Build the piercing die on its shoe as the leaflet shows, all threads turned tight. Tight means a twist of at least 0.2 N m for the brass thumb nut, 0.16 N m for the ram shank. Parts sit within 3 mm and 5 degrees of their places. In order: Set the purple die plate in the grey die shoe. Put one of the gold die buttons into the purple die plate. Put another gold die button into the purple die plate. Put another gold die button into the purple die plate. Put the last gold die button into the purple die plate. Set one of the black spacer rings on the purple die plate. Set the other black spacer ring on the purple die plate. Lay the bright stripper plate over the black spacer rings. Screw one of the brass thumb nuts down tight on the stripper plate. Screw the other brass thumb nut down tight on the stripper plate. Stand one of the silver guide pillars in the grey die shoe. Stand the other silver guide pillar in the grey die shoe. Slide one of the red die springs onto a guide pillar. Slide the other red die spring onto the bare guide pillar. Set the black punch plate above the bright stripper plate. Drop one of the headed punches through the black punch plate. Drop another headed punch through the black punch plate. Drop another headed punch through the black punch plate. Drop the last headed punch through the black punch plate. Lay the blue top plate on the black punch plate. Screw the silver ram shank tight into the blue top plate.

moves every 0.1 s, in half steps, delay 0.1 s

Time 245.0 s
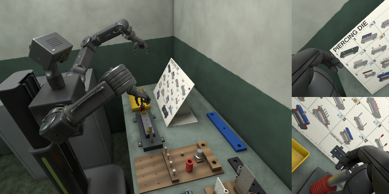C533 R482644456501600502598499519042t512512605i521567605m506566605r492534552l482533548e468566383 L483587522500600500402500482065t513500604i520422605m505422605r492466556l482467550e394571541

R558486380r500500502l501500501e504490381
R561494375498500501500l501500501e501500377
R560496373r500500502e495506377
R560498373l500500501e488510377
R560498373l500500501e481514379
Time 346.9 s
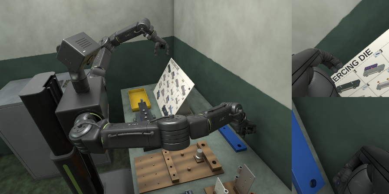C533 R597651387513597478586500551000t518537568i514540605m505537563r492533555l481533550e510594344 L516587509500600500402500482065t513500604i520422605m505422605r492466556l482467550e427571529

R494554500
R494566500
R494562500e505530511
R496552499e504522513
R496534499e503514512
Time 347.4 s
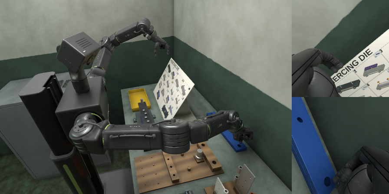C533 R596662387513597478586500551000t518537568i514540605m505537563r492533555l481533550e510598345 L516587509500600500402500482065t513500604i520422605m505422605r492466556l482467550e427571529

R498522499e500512508
Re499512502
R498504499
R498500499
hold
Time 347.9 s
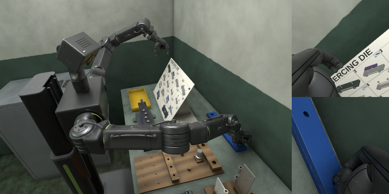C533 R596666387513597478586500551000t518537568i514540605m505537563r492533555l481533550e511601346 L516587509500600500402500482065t513500604i520422605m505422605r492466556l482467550e427571529

hold
R496498495
R496498487
R494498472
R493500458
R489500447
R485500438i500499500
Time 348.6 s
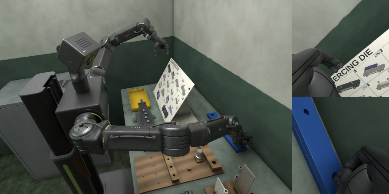C533 R596666383513597478586500551000t518537568i514541605m505537563r492533555l481533550e510600341 L516587509500600500402500482065t513500604i520422605m505422605r492466556l482467550e427571529

R480500437
R476500436500500500500
R476500442
R478500450i500498499
R484500471
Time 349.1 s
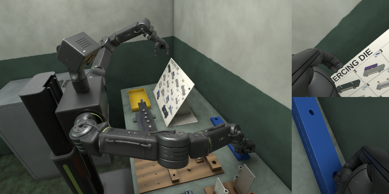C533 R592666371514597478586500551000t518537568i514542605m505537563r492533555l481533550e506598330 L516587509500600500402500482065t513500604i520422605m505422605r492466556l482467550e427571529

R490498488
R494488500i500499500
R496476501i500499500
R496468501
R498468501i500501500
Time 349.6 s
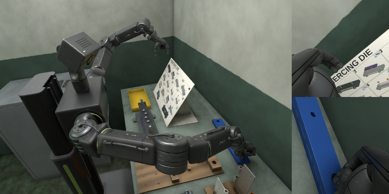C533 R591664369513597478586500551000t518537567i515538604m505537563r492533555l481533550e505597328 L516587509500600500402500482065t513500604i520422605m505422605r492466556l482467550e427571529

R498476501i500502501
Ri500501500
hold
Ri500501500
hold
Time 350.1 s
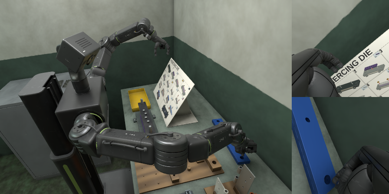C533 R591661369513597478586500551000t518537567i515538604m505537563r492533555l481533550e505596328 L516587509500600500402500482065t513500604i520422605m505422605r492466556l482467550e427571529

Ri500501500
Rt500501502i499503501
Rt499499513i499516504m499500509
Rt497486531i500533504m499509527
Rt496462535i504544501m499533540l501500500
Rt496457523i504537497m501550532
Rt498465506i502522496m501539515
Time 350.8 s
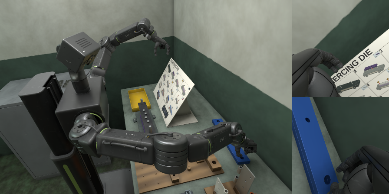C533 R591661369513597478586500551051t514507605i517578607m504564603r492533555l482533550e505596328 L516587509500600500402500482065t513500604i520422605m505422605r492466556l482467550e427571529

Rt499482498i503512497m501525502
hold
hold
Rm500502500
R498488501
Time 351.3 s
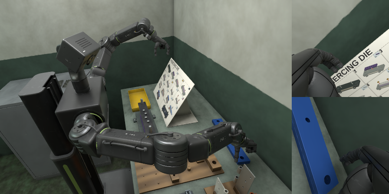C533 R591661369513597478586500551081t512489603i520589604m505589605r492533555l482533550e505596328 L516587509500600500402500482065t513500604i520422605m505422605r492466556l482467550e427571529

R498468501
R497446511502502499500t500509501i500495501m500494500
R496432524504508501500i500489501m500489500
R495436543509516502500t500508501i500494501
R495448557514526504500t500504500i500495500m500495500
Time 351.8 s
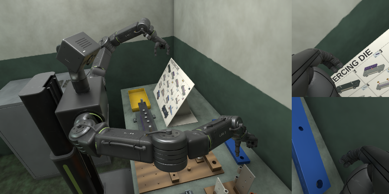C533 R591651373512597479588499548070t513498604i520580606m505580605r492533555l482533550e505592329 L516587509500600500402500482065t513500604i520422605m505422605r492466556l482467550e427571529

R496466568518534505500t500505501i500499500m500499500
R497478578521540507500t500510501i500496500m500498500r500501498l500500498
R496484582521542507500t500501500i500501500m500499500r500501500l500500499
R493488587521542507500t500498500i500499500r500500501e516494572
R493496581520538505500i500501500l500500501e516498570
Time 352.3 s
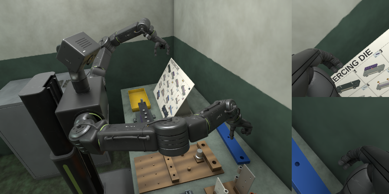C533 R590647389503600491598499522063t513503605i520579606m505578605r492534555l482533549e508590340 L516587509500600500402500482065t513500604i520422605m505422605r492466556l482467550e427571529

R493508572520536505500i500499500e514504567
R495524555516528504500
R495538535
R497538518
hold
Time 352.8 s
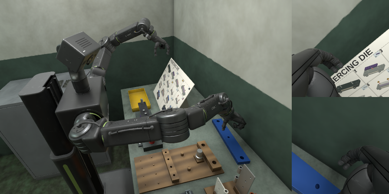C533 R589651400500600500600500504065t512500605i520578606m505578605r492534556l482533550e510591349 L516587509500600500402500482065t513500604i520422605m505422605r492466556l482467550e427571529

R498510501
hold
hold
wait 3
R498498494
hold
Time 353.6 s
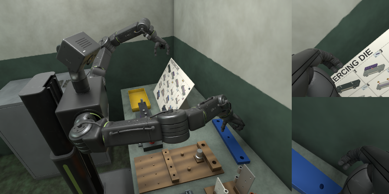C533 R589653401500600500600500504065t512500605i520578606m505578605r492534556l482533550e510592350 L516587509500600500402500482065t513500604i520422605m505422605r492466556l482467550e427571529

hold
R498500499
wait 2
R498514499
R498532501
R499554502
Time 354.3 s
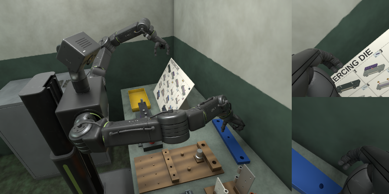C533 R589654401500600500600500504065t512500605i520578606m505578605r492534556l482533550e511594350 L516587509500600500402500482065t513500604i520422605m505422605r492466556l482467550e427571529

R499566502500498500500
R499564502
R498552501i500498500m500497500
R498534499t500503500i500496500m500495500
R498520499
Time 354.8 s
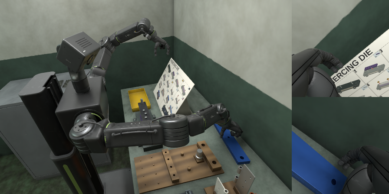C533 R589666401499600500600501505064t512500605i520577606m505577605r492534556l482533550e511600352 L516587509500600500402500482065t513500604i520422605m505422605r492466556l482467550e427571529

R498508499i500496500m500495500
Rt500502500i500496500m500495500
Rt500502500i500496500m500495500
Ri500496500m500500499
Rt500502500i500496500m500501500
Rt500502500i500501500
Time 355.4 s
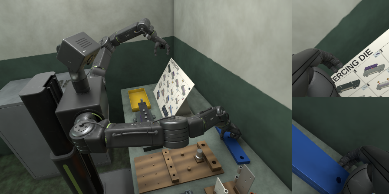C533 R589668401500600500600500505054t513506605i520572606m505572605r492534556l482533550e511601352 L516587509500600500402500482065t513500604i520422605m505422605r492466556l482467550e427571529

Rt500502500
Rt500502500
Rt500503500
hold
Rt500498500
Rt501510499i500494500m500494499r500500498l501500499
Rt501524496i499488499m500488497l501500498
Rt502533493i499483498m500483496r500500497
Rl501500498
Rt503533491i499482497m499482496r500500498l501500498
Rr500500498
Rr500500498l500500498
Rr500500498l500500498
hold
Rr500500498l500500498
hold
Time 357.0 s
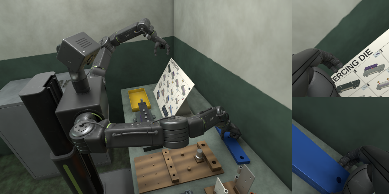C533 R589668401500600500600500505048t513509604i520570605m505570605r492533549l482533544e511601352 L516587509500600500402500482065t513500604i520422605m505422605r492466556l482467550e427571529

hold
R498494499r500501498l500501499
R498486499e499490504
R498468499
R498444499
R496412499
R495386497t502534491r499501499l500501500
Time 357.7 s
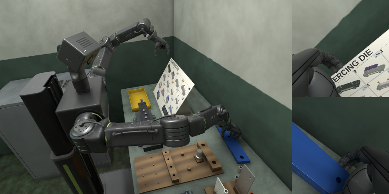C533 R590664401500600500600500505048t513509605i520570605m505570605r492534548l482534543e511597351 L516587509500600500402500482065t513500604i520422605m505422605r492466556l482467550e427571529

R495374497e493444496
R498372499e490446501
R498374499e489448505
R498372499e490452509
R496372499e486452510
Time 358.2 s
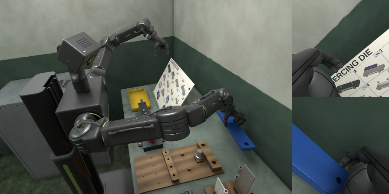C533 R590640401500600500600500505048t513509605i520569605m505570605r491535547l482535543e509586350 L516587509500600500402500482065t513500604i520422605m505422605r492466556l482467550e427571529

R493374498e487454514
R489376499e486456516
R482378501e484454517
R470380504e480452512
R455384509e476448503
